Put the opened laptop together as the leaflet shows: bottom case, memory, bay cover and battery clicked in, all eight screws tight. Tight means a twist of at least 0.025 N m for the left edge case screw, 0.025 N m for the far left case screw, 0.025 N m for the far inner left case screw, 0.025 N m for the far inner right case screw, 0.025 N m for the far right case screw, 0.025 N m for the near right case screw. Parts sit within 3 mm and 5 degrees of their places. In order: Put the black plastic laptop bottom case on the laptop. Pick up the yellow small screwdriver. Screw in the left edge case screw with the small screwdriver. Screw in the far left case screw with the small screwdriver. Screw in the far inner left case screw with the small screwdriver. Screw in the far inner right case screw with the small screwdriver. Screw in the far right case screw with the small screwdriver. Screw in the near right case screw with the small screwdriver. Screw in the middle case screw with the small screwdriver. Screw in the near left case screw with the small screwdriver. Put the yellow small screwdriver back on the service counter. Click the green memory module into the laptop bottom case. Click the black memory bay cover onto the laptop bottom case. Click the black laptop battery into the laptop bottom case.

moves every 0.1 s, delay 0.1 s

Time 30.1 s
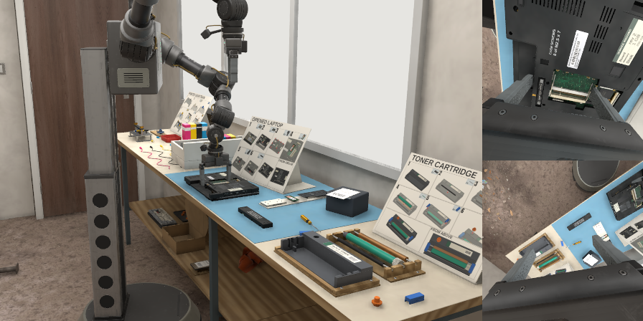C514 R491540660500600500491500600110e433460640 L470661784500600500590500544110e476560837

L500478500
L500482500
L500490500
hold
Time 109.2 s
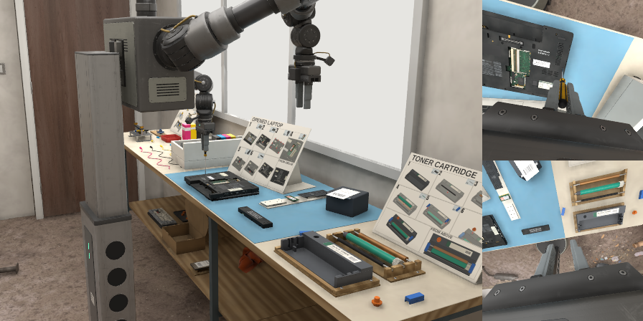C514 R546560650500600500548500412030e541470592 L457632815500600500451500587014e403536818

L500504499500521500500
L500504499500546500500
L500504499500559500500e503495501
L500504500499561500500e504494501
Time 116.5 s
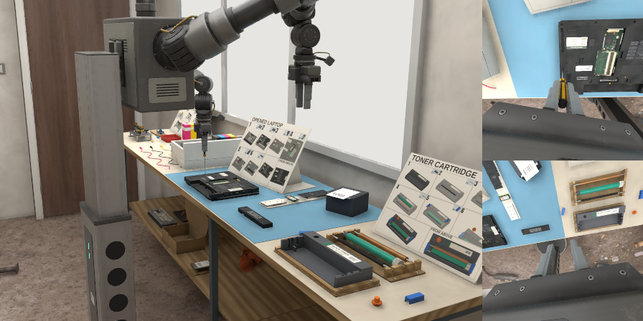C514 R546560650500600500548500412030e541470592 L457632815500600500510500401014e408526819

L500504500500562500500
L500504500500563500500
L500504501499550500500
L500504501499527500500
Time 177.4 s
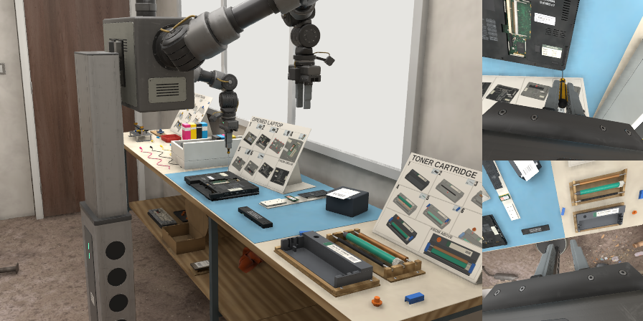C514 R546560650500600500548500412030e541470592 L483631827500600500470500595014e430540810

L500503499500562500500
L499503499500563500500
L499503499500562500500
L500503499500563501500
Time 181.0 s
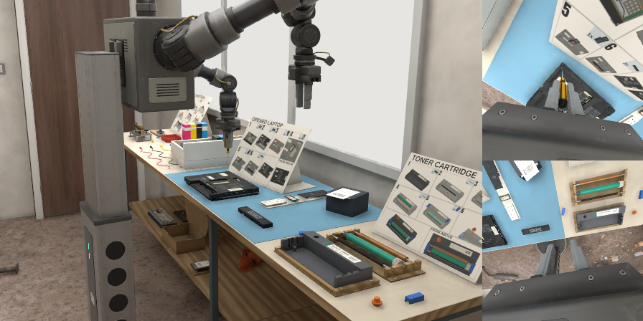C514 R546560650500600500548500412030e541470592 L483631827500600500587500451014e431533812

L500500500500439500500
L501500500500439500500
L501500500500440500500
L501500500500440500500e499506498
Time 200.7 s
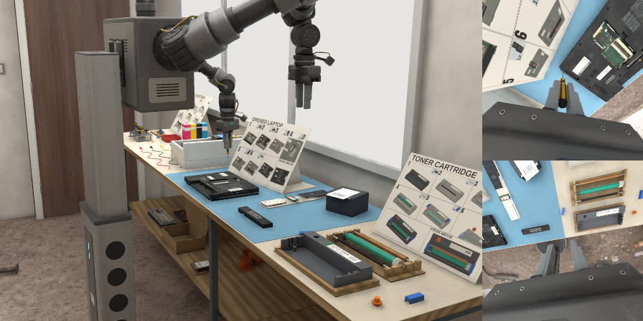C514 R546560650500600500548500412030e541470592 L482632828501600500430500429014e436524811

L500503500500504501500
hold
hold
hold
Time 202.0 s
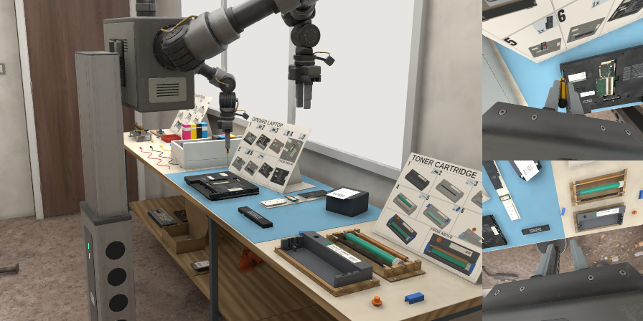C514 R546560650500600500548500412030e541470592 L482631827500600500510500400014e433528812

L501500500500439500500
L501500500500439500500
L501500499500440500500
L500500500500439500500
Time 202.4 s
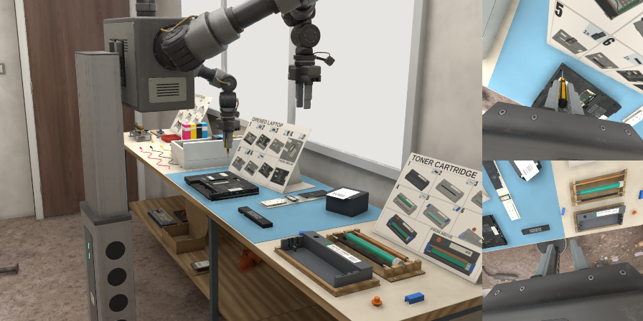C514 R546560650500600500548500412030e541470592 L483631827500600500582500442014e431533812

L500500500500439500500
L500500500500439500500
L501500500500439500500
L501500500500439500500
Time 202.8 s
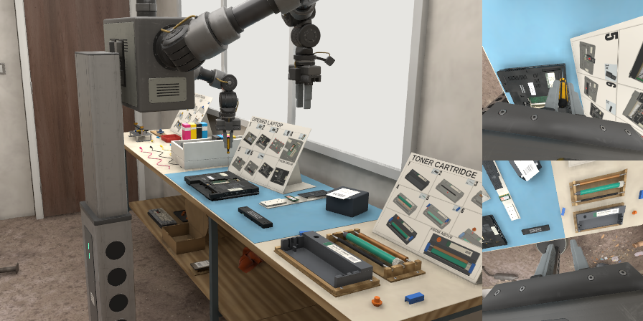C514 R546560650500600500548500412030e541470592 L483631827500600500597500524014e430538811

L500500500500438500500
L500500501500439500500e499506498
L500500500500439500500
L500500500500439500500e500502499
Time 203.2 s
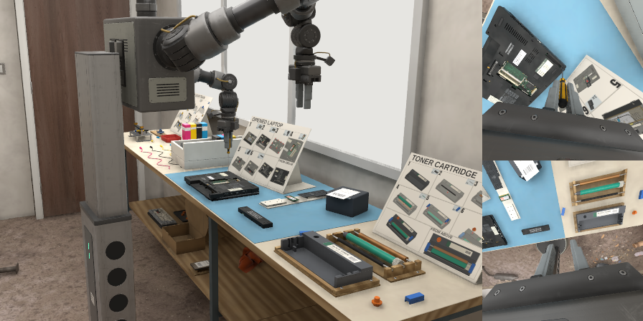C514 R546560650500600500548500412030e541470592 L483631827500600500546500589014e429541810

L500501500500439500500
L500500501500439500500e499498500
L499501500500442500500
L499501501500464499500e499497502
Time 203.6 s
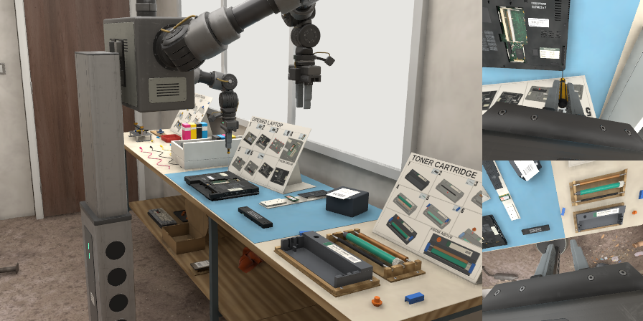C514 R546560650500600500548500412030e541470592 L483632827500600500462500592014e430543810

L500503500500489500500
L500503500500521500500
L500503500500545500500
L500503499500559500500
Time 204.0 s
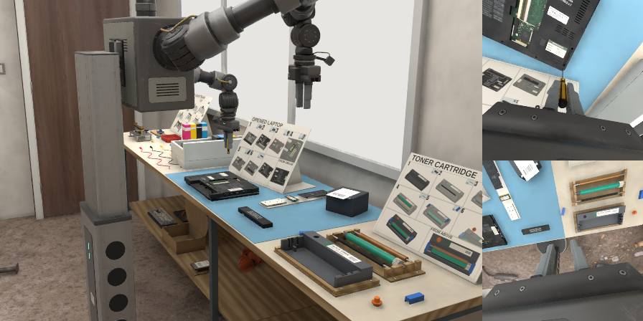C514 R546560650500600500548500412030e541470592 L483632828500600500444500583014e430541810

L500503500500561500500
L500503500500562500500e504489502
L499503499500563500500
L499503498501563500500
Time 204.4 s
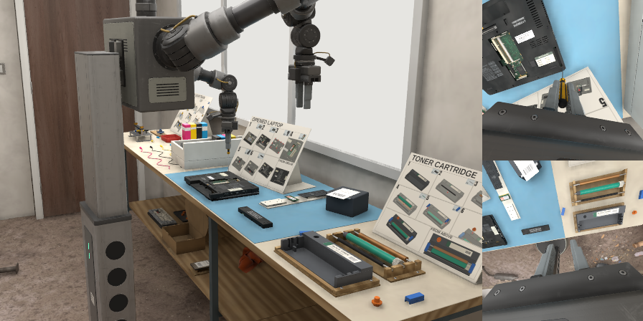C514 R546560650500600500548500412030e541470592 L483632827500600500522500598014e431538811

L499503500500562500500
L500503499500562501500
L500503499500562501500
L499503499501563500500e505488501
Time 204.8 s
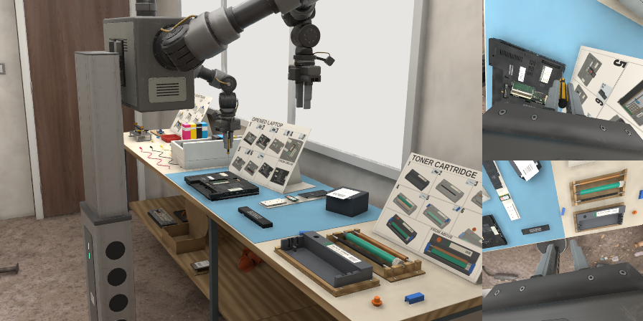C514 R546560650500600500548500412030e541470592 L483632827501600500588500547014e432534811

L499503499500562500500
L498503500500562500500
L499503500500562501500
L499503500500562501500
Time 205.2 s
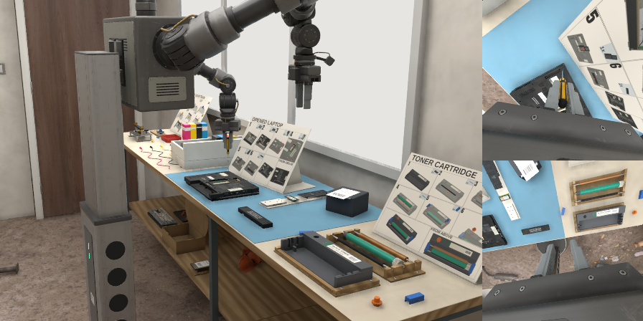C514 R546560650500600500548500412030e541470592 L483632827501600501593500464014e433529812

L500503500500562501500
L499503500500562500500
L499503500500562500500e503497500
L499503501500563500500e500500500
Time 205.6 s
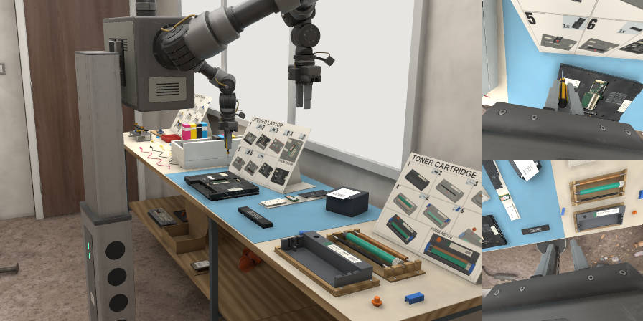C514 R546560650500600500548500412030e541470592 L483632827500600500535500406014e436525811

L500503501500563501500e501501498
L499503501500563500500e500502500
L499503501500559500500e500502500
L499503500500538500500
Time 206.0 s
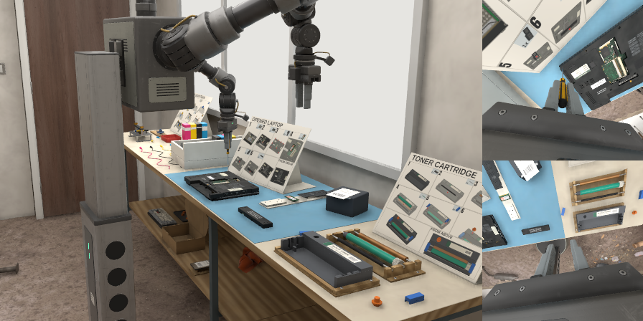C514 R546560650500600500548500412030e541470592 L482632827500600500451500413014e436524811

L500503500500517501500
hold
hold
hold
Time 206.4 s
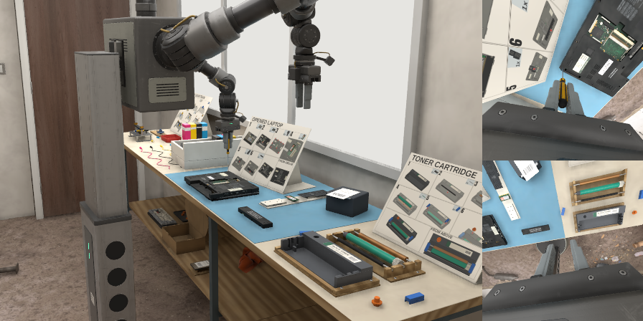C514 R546560650500600500548500412030e541470592 L483632828500600500425500434014e436524811

L500500500
L499498500500497500500
L499498500500477500500
L500498499500455500500
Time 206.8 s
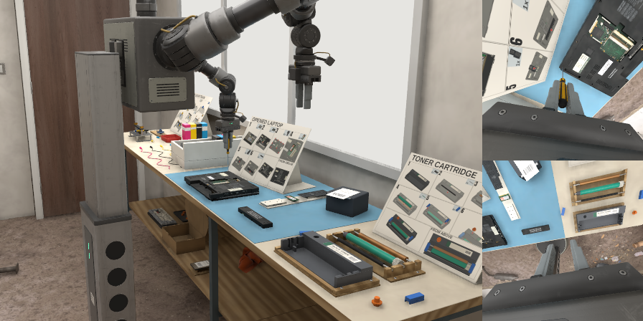C514 R546560650500600500548500412030e541470592 L482632828500600500428500430014e436524811

L499499498500442500500
L499500499500440500500
L500500499500440500500
L501500500500440500500
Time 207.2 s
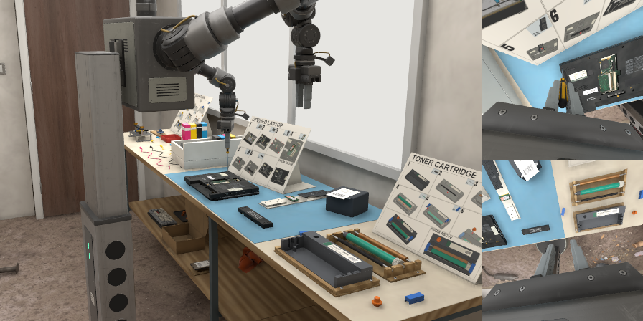C514 R546560650500600500548500412030e541470592 L482631827500600500499500400014e433528812

L500500500500439500500
L499500499500439500500
L500500499500438500500
L501500499500439500500
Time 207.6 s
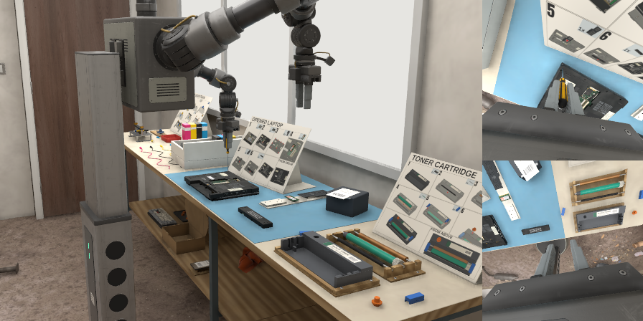C514 R546560650500600500548500412030e541470592 L482631827500600500575500434014e431533812

L501500499500439500500
L501500500500440500500
L501500501500439500500
L501500500500439500500
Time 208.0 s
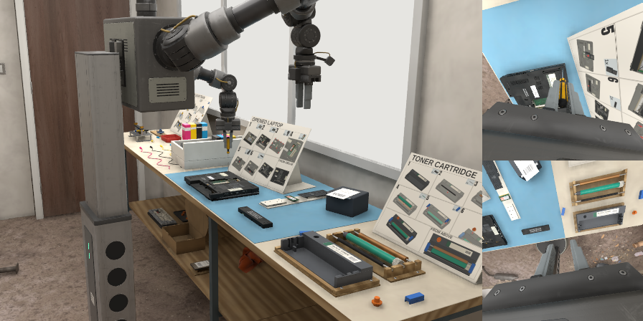C514 R546560650500600500548500412030e541470592 L483631827500600500599500514014e430537811

L500500500500439500500
L500500500500439500500
L500500500500440500500e500506498
L501500500500440500500e500503498
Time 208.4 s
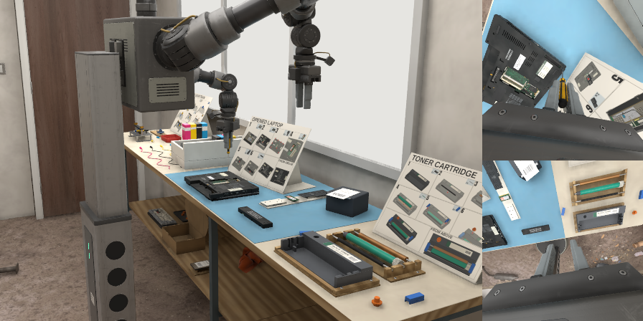C514 R546560650500600500548500412030e541470592 L483631827500600500554500584014e429541810

L500500501500440500500e500501499
L500501501500439500500e500501499
L500500501500438500500e499501499
L499500500500443499500e500498502
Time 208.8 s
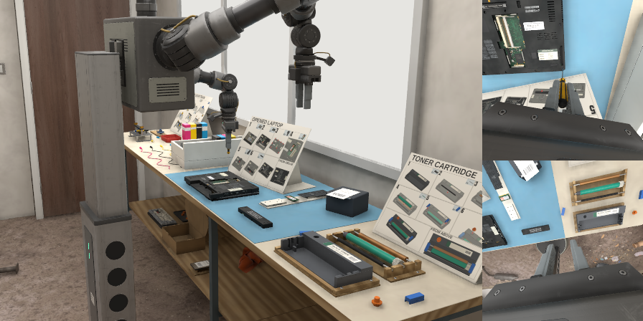C514 R546560650500600500548500412030e541470592 L483632828500600500472499596014e430542810

L498502500500463499500
L500503500500489500500
L500503500500521500500
L500503500500546500500
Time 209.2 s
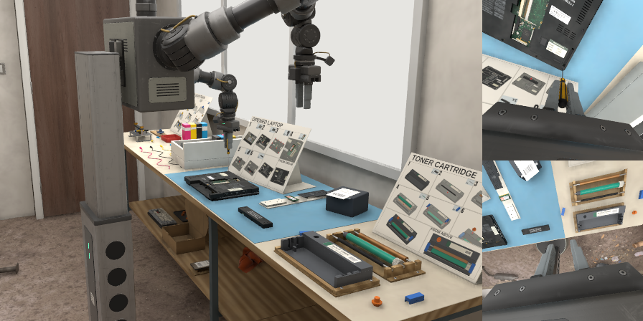C514 R546560650500600500548500412030e541470592 L483632828500600500438500578014e429542810

L500503499500559500500
L501503499500561501500
L500503499500562501500e505489501
L499503499500563500500
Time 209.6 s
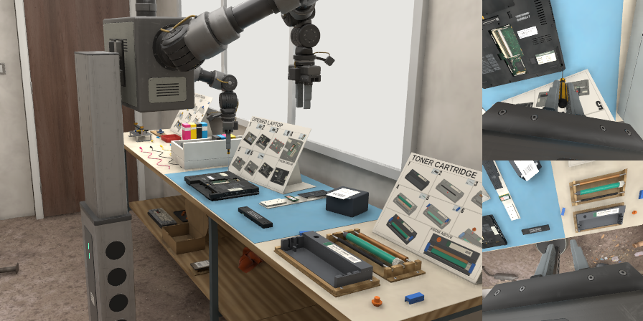C514 R546560650500600500548500412030e541470592 L483632827500600500511500599014e430539810

L499503499500563500500
L499503499500563500500
L500503499500562501500
L500503499500562501500
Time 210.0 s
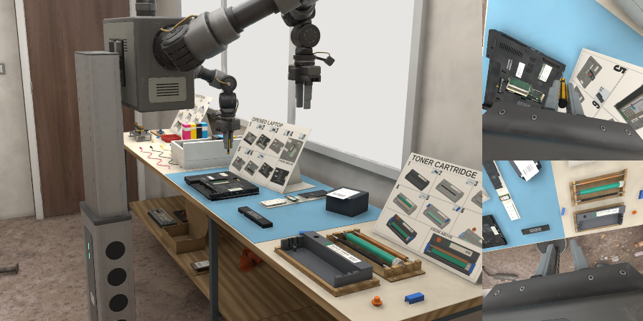C514 R546560650500600500548500412030e541470592 L483632827501600501583499556014e431535811

L500503499500563501500e507489500
L498503499500563500500
L498503499500563500500
L498503501499563500500
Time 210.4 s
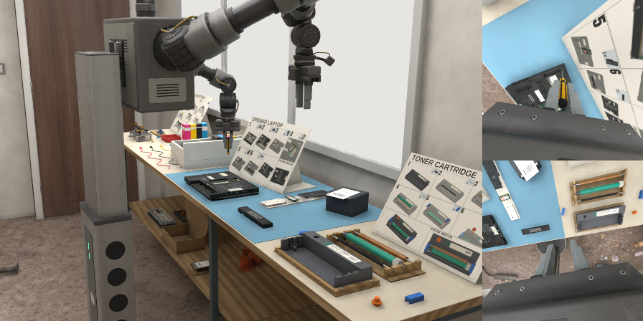C514 R546560650500600500548500412030e541470592 L483632827500600501597500474014e433531812

L499503501499562501500
L500503500500562501500
L500503499501562501500
L499503501500563500500
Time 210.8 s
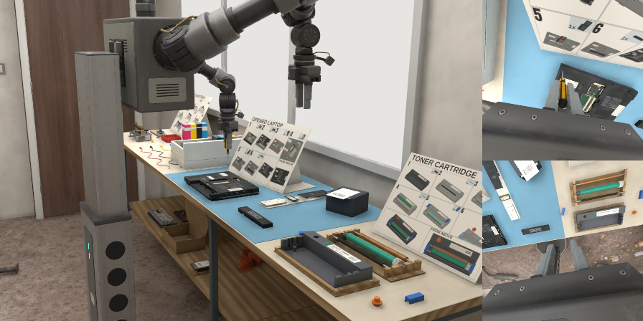C514 R546560650500600500548500412030e541470592 L483632827500600500544500410014e435527812

L499503500500562500500e503498500
L499503501500563500500e500502500
L499503501500563500500e499503500
L499503500500558500500e501501500
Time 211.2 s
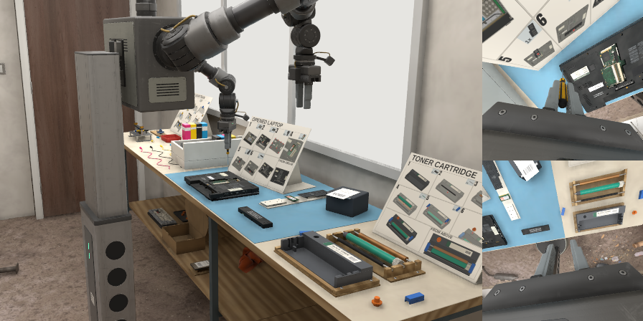C514 R546560650500600500548500412030e541470592 L482632827500600500460500408014e436524811

L499503500500538500500
L500503500500516501500
hold
hold
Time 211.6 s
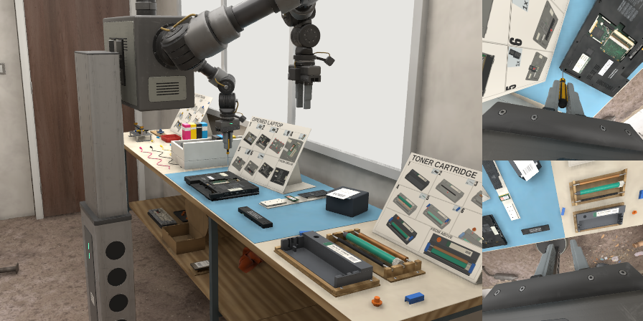C514 R546560650500600500548500412030e542470593 L483632827500600500425500433014e436524811

hold
L499500500
L499498500500497500500
L499498499500477500500
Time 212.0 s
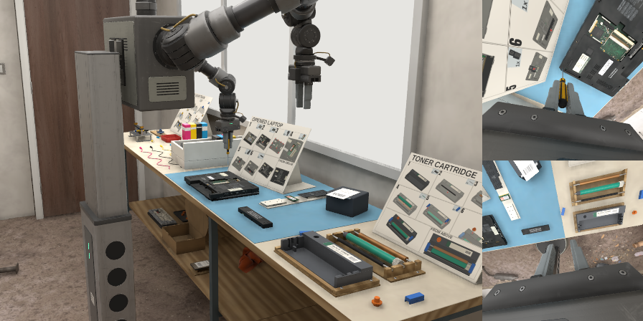C514 R546560650500600500548500412030e541470593 L482632828500600500425500433014e436524811

L500498499500455500500
L500499500499443500500
L501499500500440500500
L500501499500439500500
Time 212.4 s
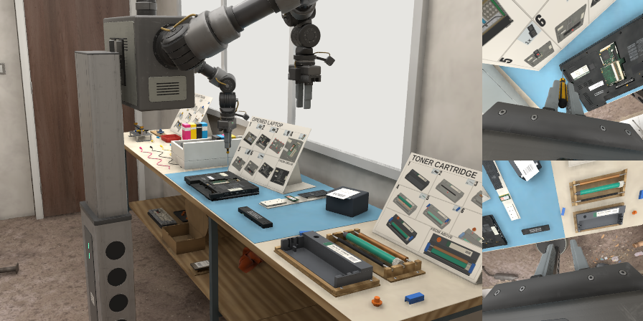C514 R546560650500600500548500412030e541470593 L482631827500600500478500402014e434526812

L500501499500439500500
L500500500500439500500
L500499500500439500500
L500500499500438500500
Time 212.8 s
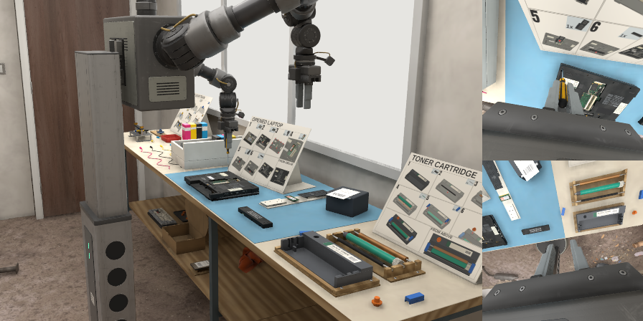C514 R546560650500600500548500412030e541470593 L483631827500600500559500420014e432531812

L500500499500440500500
L501500500500440500500
L500500500500439500500
L501500500500439500500
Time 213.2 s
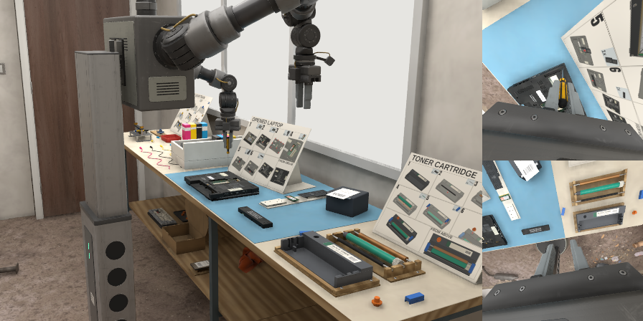C514 R546560650500600500548500412030e541470593 L483631827500600500600500493014e430536811

L501500500500440500500
L500500500500440500500e498507499
L500500500500439500500
L500500500500439500500
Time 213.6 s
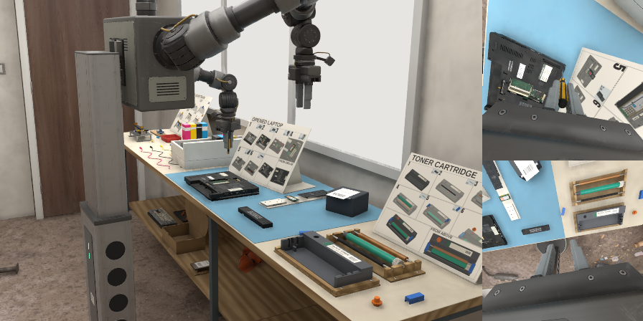C514 R546560650500600500548500412030e541470592 L483632827500600500571500570014e430540810

L500500501499439500500
L500500500500439500500e500502499
L500500501500439500500
L500500500500438500500e500500500
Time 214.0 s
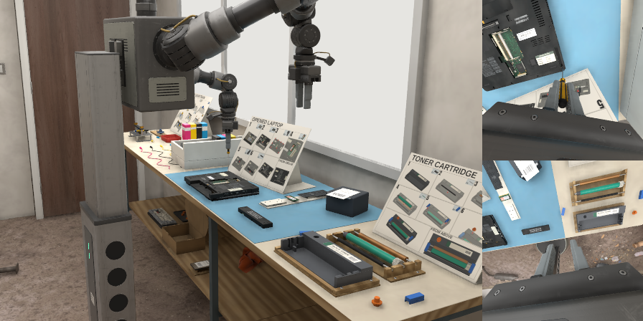C514 R546560650500600500548500412030e541470592 L483632827500600500494500600014e429542810

L499501500500442500500e500500500
L500502500500463500500
L500503500500489500500e501497500
L500503500500521500500
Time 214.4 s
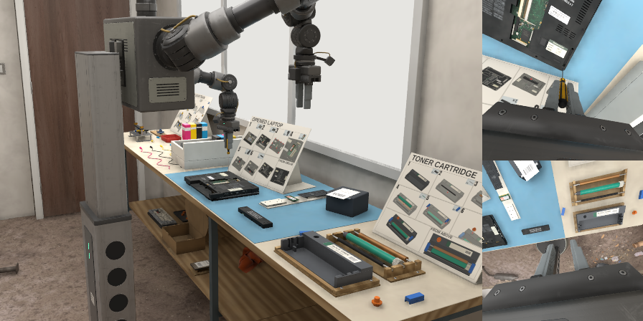C514 R546560650500600500548500412030e541470592 L483632828500600500435500576014e430543810

L500503500500546500500
L500503500500559500500
L500503499500561500500
L499503499500562500500
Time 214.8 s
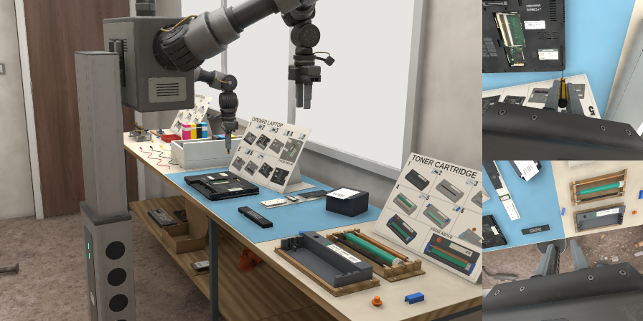C514 R546560650500600500548500412030e541470592 L483632827500600500491500600014e430540810

L499503499500562500500e505489503
L500503499500563501500
L500503499500563501500
L500503499500563501500
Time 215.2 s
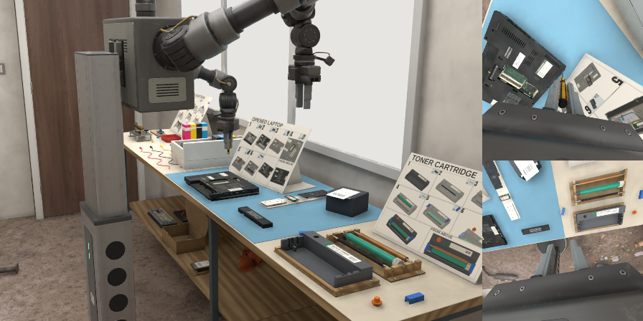C514 R546560650500600500548500412030e541470592 L483632827500600500569500573014e431535811

L499503499500562500500
L499503499500562500500
L499503500499562500500
L498503501499562500500
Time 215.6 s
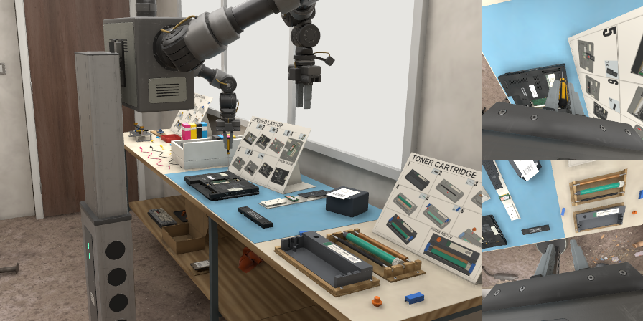C514 R546560650500600500548500412030e541470592 L483632827500600501600500495014e432532812

L498503500500562500500
L498503499501563500500
L500503500500563501500
L500503500500562501500
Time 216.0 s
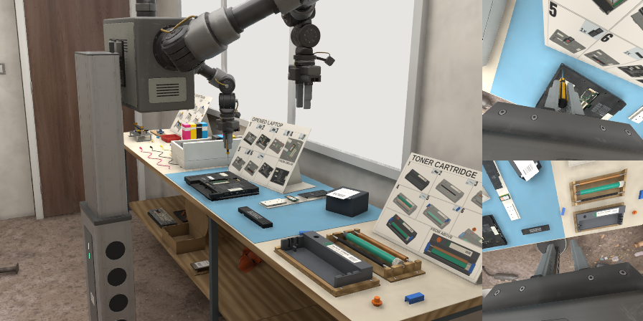C514 R546560650500600500548500412030e541470592 L482632827501600501562500422014e433528812

L500503500500562501500
L499503500500563500500e502499500
L499503501500563500500
L499503500500563500500e499504501
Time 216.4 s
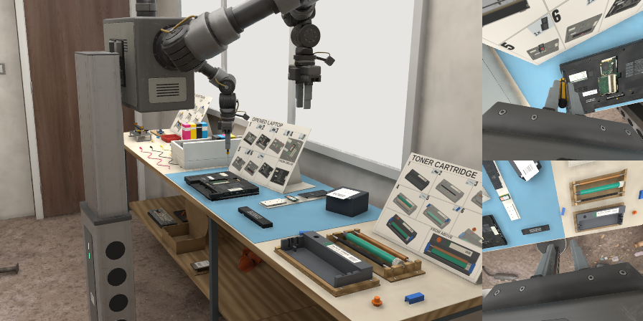C514 R546560650500600500548500412030e541470592 L483632827500600501482501402014e436524811

L499503501500559500500
L499503500500538500500
hold
L500503500500504501500
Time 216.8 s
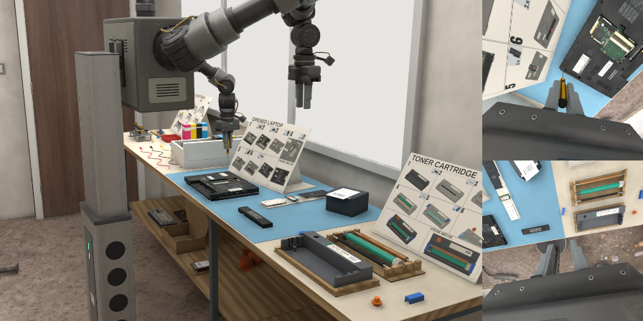C514 R546560650500600500548500412030e541470592 L482632827501600501426501433014e436524811

hold
hold
hold
L499500500
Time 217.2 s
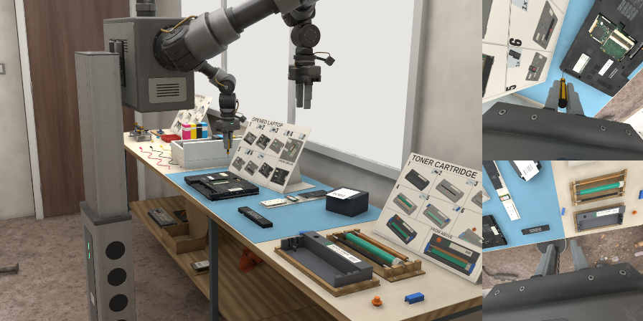C514 R546560650500600500548500412030e541470592 L483632827500600500425500434014e436524811

L499498500500497500500
L499498499500477500500
L500498499500455500500
L500499500499442500500
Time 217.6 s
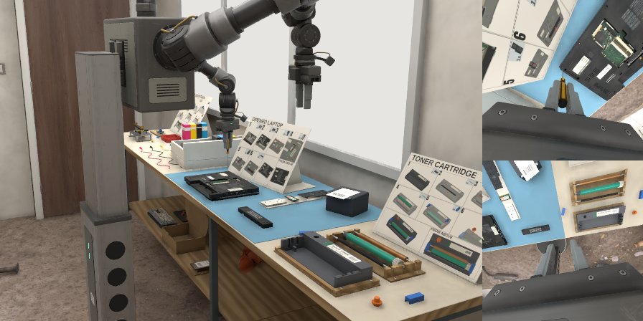C514 R546560650500600500548500412030e541470592 L482632827500600500440500420014e435524811

L500500499500440500500
L500500499500439500500
L500500499500439500500
L500500500500439500500
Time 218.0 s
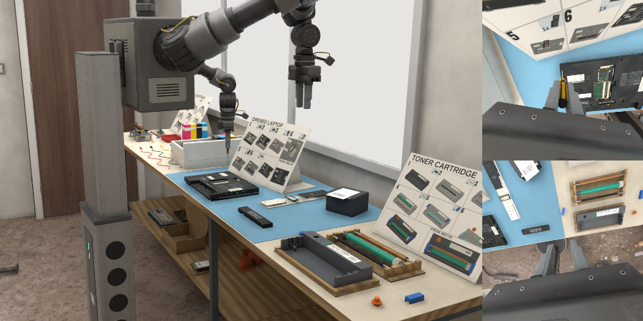C514 R546560650500600500548500412030e541470592 L482631827500600500520500402014e433529812

L501500500500439500500
L501500500500438500500
L500500499500439500500
L500500500500440500500
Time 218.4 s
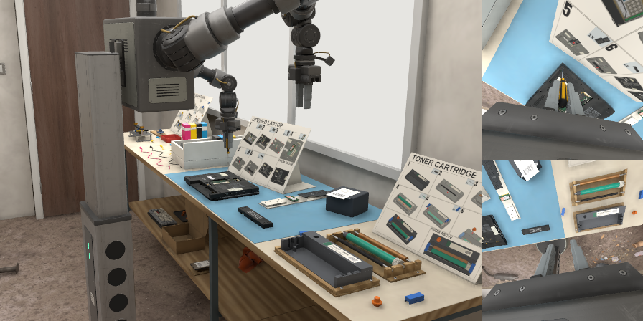C514 R546560650500600500548500412030e541470592 L483631827500600500588500452014e431534812

L501500500500439500500
L501500500500439500500e499507498
L501500500500439500500
L500500500500439500500
